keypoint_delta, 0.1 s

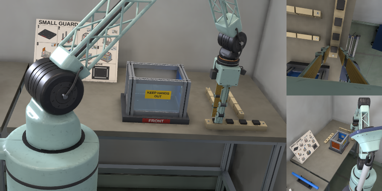R 398 826 1567, 0 100 0, 9 0 -100, 44. Base. Camera 888, 4 44 90, 100 -9 0

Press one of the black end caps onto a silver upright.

R500509500500500500500500500 B500500500
